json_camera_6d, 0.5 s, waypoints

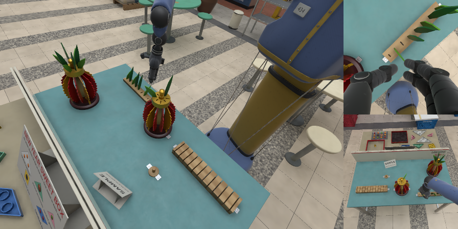R -124 -223 1045, -24 63 74, 8 -75 66, 12, tips 0 -18 177, 15 17 178, -15 17 178. Base. Camera 813, 13 -64 -76
{"arm": {"position": [-0.124, -0.223, 1.045], "rotation": [-0.967, -0.220, -0.126, 0.085, -0.749, 0.658], "gripper": 0.012, "thumb": [0.000, -0.018, 0.177], "index": [0.015, 0.017, 0.178], "middle": [-0.015, 0.017, 0.178]}, "base": [0.000, 0.000, 0.000]}

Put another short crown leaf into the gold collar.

{"arm": {"position": [-0.130, -0.204, 1.085], "rotation": [-0.965, -0.203, -0.167, 0.037, -0.735, 0.677], "gripper": 0.012, "thumb": [0.000, -0.018, 0.177], "index": [0.015, 0.017, 0.178], "middle": [-0.015, 0.017, 0.178]}, "base": [0.000, 0.000, 0.000]}
